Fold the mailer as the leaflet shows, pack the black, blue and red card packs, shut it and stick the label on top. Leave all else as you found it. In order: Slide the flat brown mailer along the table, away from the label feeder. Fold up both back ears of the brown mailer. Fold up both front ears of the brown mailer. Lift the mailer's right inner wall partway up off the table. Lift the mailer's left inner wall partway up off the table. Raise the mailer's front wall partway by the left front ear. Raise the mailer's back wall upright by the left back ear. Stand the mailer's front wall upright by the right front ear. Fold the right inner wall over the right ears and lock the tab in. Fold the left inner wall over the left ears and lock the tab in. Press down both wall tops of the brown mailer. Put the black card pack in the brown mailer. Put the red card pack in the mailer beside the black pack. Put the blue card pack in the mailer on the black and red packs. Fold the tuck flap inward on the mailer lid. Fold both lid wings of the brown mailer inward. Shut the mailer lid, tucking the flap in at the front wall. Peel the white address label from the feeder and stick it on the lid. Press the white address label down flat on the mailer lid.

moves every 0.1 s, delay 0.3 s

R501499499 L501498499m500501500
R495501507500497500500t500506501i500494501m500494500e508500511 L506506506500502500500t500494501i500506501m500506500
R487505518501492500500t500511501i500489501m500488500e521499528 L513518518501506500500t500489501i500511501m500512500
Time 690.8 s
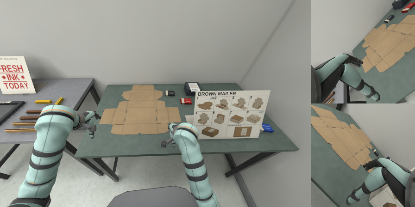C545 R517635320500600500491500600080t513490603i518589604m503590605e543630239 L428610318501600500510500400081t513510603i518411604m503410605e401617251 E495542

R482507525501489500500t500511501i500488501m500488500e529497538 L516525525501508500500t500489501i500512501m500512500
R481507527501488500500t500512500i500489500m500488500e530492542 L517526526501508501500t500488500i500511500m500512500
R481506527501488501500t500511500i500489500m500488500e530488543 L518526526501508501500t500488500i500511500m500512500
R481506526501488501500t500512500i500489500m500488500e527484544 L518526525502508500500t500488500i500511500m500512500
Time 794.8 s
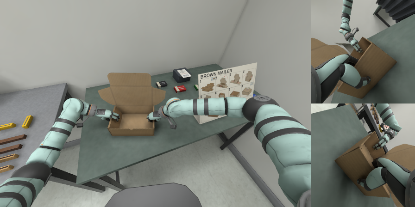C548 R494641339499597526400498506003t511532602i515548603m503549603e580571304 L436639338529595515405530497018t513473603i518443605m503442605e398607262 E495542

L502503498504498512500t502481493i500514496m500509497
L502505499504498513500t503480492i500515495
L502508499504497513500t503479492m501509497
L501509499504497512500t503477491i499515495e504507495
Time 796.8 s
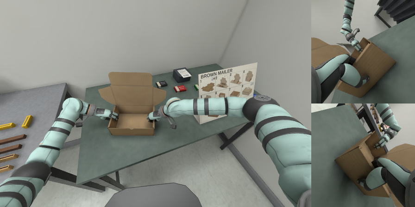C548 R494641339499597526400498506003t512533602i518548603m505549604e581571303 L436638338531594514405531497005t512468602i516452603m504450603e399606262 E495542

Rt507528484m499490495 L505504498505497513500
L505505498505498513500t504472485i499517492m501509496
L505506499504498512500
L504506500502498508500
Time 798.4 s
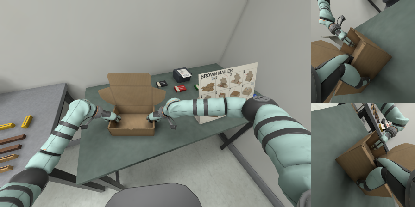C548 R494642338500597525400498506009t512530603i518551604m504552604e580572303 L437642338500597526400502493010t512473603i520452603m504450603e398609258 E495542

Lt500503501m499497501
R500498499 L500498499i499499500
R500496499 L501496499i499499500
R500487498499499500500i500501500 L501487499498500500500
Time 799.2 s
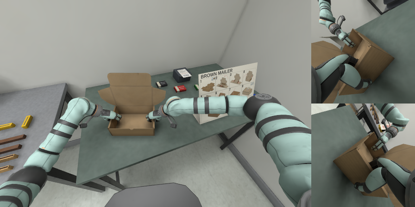C548 R494640338500597525400498506023t512521604i518557605m504557605e580570303 L437640338500597525400502493024t512479604i518443605m503443605e397608259 E495542

R503481498 L496481499497501500500
R507491499 L492491499
R510498499 L488498499
R509503499 L489503499
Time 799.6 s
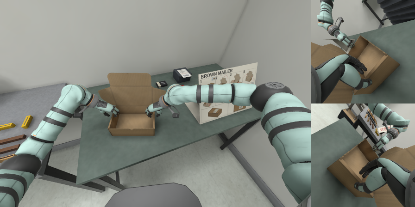C548 R494626338500599514400499503024t512521604i518558605m504557605e581560305 L436625338500599514400501496024t512479604i517443605m503443605e393599266 E495542

R505506499 L495506499
R501507499 L499507499
R500507499 L500507499
R501508499 L500508499
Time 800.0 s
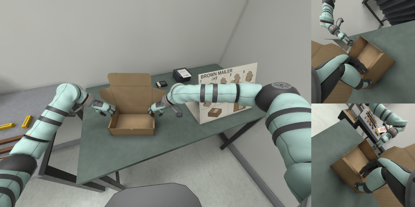C548 R498626338500599514400499503024t512521604i518558605m504557605e584559304 L432626338500599514400501497024t512479604i517443605m503443605e391597265 E495542

Li501498501
Ri501501502m500501501 Li501497502
Li502496502
hold
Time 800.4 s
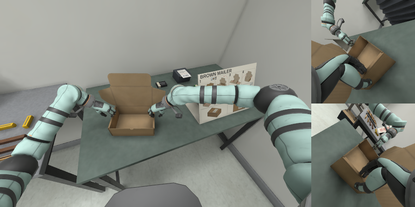C547 R497627339499599514400498503023t512521604i517557604m503557605e583561305 L432626339502599514400502496023t512479604i517445604m503443605e391598266 E495542

Ri501502501 Li502495502
Li501494502
Rm500502501 L498508500i501494502
Ri501503501
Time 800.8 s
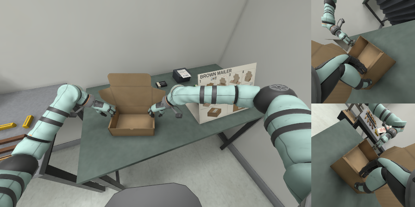C547 R497627339499599514400498503023t512521604i518556605m503557605e583561305 L432626339502599514400502496023t512479604i518445604m503443605e392598267 E495542

Li501493502
hold
Li501493502
Ri500504501 Li501492502
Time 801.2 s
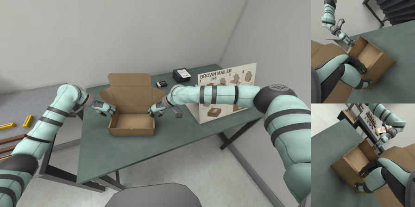C547 R497627339499599514400498503023t512521604i518557605m504557605e583561305 L432626339502599514400502496023t512479604i518444605m503443605e392598267 E495542

hold
hold
Rm500502500
Li501492502
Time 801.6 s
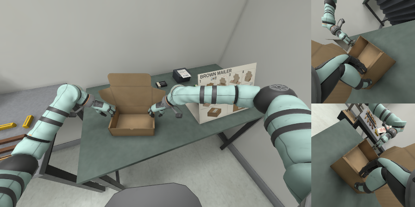C547 R497627339499599514400498503023t512521604i518557605m504557605e583561305 L432626339502599514400502496024t512479604i518443605m503443605e391598267 E495542

R501503500t501499500i501505500m500503500 L498505500t500503500i501489501m500497500
R504487498i501506501 L494489501499497502500t500508500i501482500m500491500
R508468494m500501500 L489471502500494501500t500514500i501475499m500486500
R515456484i500500501m500499500 L478459501500489500500t500517500i500482498m500483500
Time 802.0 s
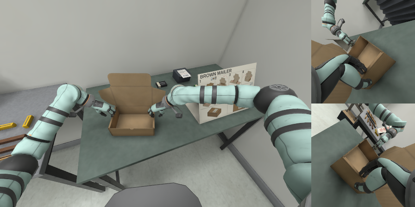C547 R497627339499599514400498503024t512521604i517557605m503559605e583561305 L432626339502599514400502496024t512479604i518443606m503443605e391598267 E495542

R523455474i500497499 L467459500500484499500t500519500i499489499m500482500
R526457471e528469482 L463461501500482499500t500517499i499495500m500483500e483481495
R526459473 L463463503499482499500i499497501
R526459475 L462464507499482499500i500497500
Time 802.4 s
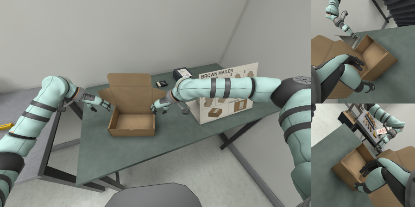C548 R503613332500599514400499504028t513520604i518562606m503560605e590552301 L424614338500599513401502483059t512494604i519419605m503427605e386592264 E495542

R526459475 L462464510499482499500
R526459474 L463466512499482499500
R526458474 L464466515500481499500
R526458473 L465466518500481499500
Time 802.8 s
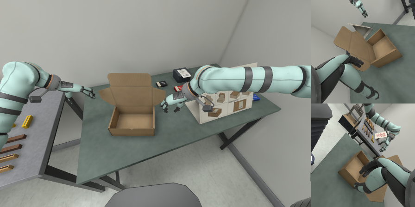C548 R514594322500599515400499504026t513520604i518559605m503559605e603539292 L407597342498599511410503456081t512508604i518413605m503413605e378583262 E495542

R526459473 L465466521499482499500
R526459474 L465467522499482499500
R526459475 L465467522500481500500
R523464478 L465467522500481500500
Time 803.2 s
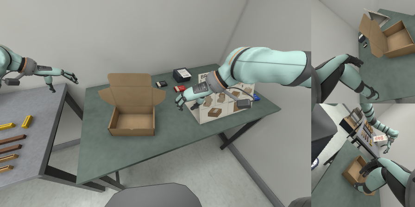C548 R524579312500599515400499504026t513520604i518559605m503559605e614530276 L392584348498600510424505435081t512508603i518413605m503413605e375571265 E495542

R519471481 L466468522500482500500
R511482489 L470471519500484500500
L477477515500487500500
L487487509500493501500
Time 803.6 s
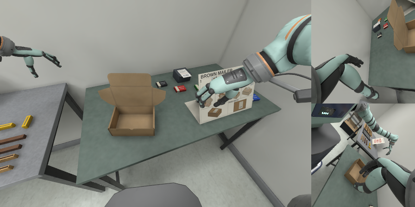C548 R535562301500599515400499504026t513520604i518559605m503559605e620524259 L376570358498600507445505416081t512508603i518413605m503413605e379557273 E495542

L497495503500498502500
hold
hold
hold
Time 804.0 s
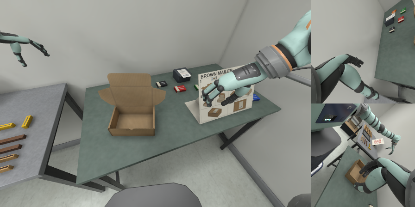C548 R538557299500599514400499504026t513520604i518559605m503559605e621524255 L365560365498600506462505408081t512508603i518413605m503413605e387541281 E495542

hold
R501499499 L501500498
L502499497
hold
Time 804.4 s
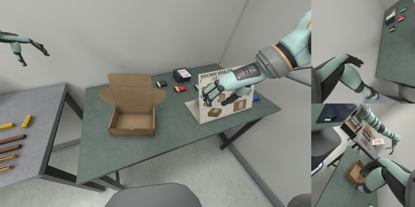C548 R538557299500599514400500504026t513520604i518559605m503559605e621524255 L365560365497600506462505408081t512508603i518413605m503413605e387541282 E495542

R500498498
hold
hold
L501499498 B501496498
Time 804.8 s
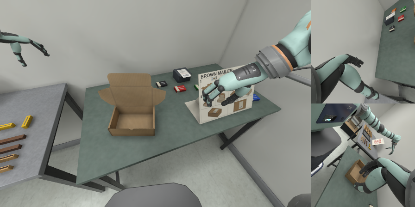C548 R538557299500599514400499504026t513520604i518559605m503559605e621524255 L366560365497600506462504408081t512508603i518413605m503413605e387542281 E495542

B504485491
B508471483
B511458477
B513450473
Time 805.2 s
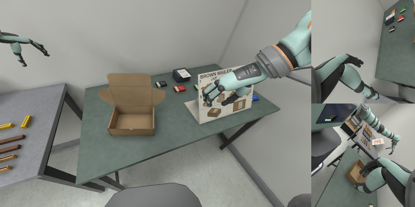C548 R538557299500599514400500504026t513520604i518559605m503559605e622524255 L366561365498600506462505408081t512508603i518413605m503413605e387543281 E495542

B514449471
B513453473
B510462479
B506476487
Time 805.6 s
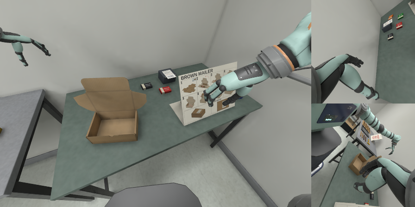C548 R539558299500599513400499504026t513520604i518559605m503559605e618524254 L367560365497600506462504408081t512508603i518413605m503413605e383543279 E495542

B503490493
B504491494
B509479488
B515465480
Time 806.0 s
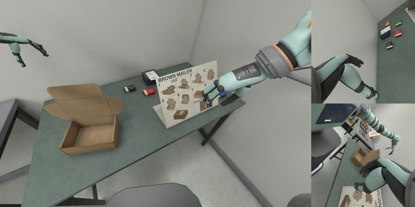C548 R536557298499599514400499503026t513520604i518559605m503559605e618524254 L364560364496600506462504408081t512508603i518413605m503413605e383542279 E494542

B519455474
B520451472
B519452473
B517459476
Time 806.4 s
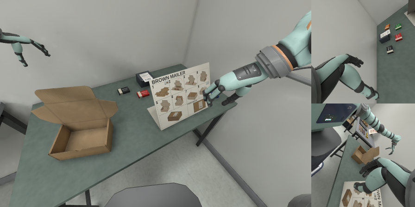C547 R539557300501599514400501504026t513520604i518559605m503559605e623524256 L367561366498600506462505408081t512508603i518413605m503413605e388543281 E495542

R490495492501499499500 B512471483
R490496494 B506486491
B504492495
B508486491
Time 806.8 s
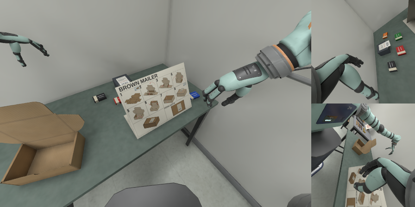C548 R537558298499599513400499504026t513520604i518559605m503559605e618524253 L365560364496600505462504408081t512508603i518413605m503413605e383542279 E494542

B516474483
B523462475
B526455472
B527454471
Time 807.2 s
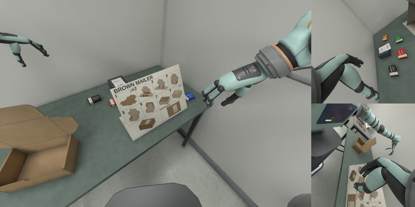C547 R538557299501599515400501503026t513520604i518559605m503559605e623524257 L366561365498600507462506408081t512508603i518413605m503413605e388543281 E495542

B525459473
B519468479
B511480487
hold
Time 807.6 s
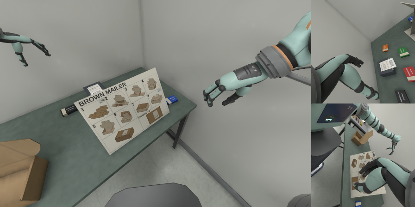C548 R538558299499599513400499503026t513520604i518559605m503559605e620524253 L366560365496600505462504408081t512508603i518413605m503413605e386542280 E495542

hold
hold
hold
hold
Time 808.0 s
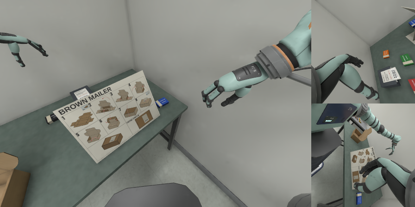C548 R537557298500599514400499503026t513520604i518559605m503559605e619524254 L364560364497600506462504408081t512508603i518413605m503413605e384543279 E494542

hold
hold
hold
hold
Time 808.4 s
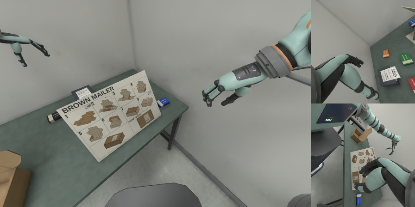C548 R538557299500599514400500503026t513520604i518559605m503559605e621524255 L366561365497600506462504408081t512508603i518413605m503413605e387542281 E495542

hold
L491514500500492500500
L482528501500484499500
L478532501500481499500
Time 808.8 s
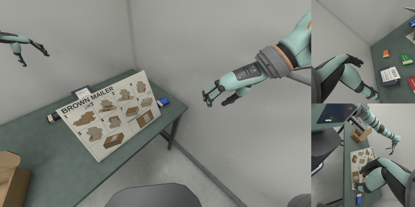C548 R538557299500599514400500503026t513520604i518559605m503559605e621524255 L366560365497600506462504408081t512508603i518413605m503413605e387543281 E495542

L478532501499481499500
L479533499499481499500
L481533498500482499500
L483533495500482500500
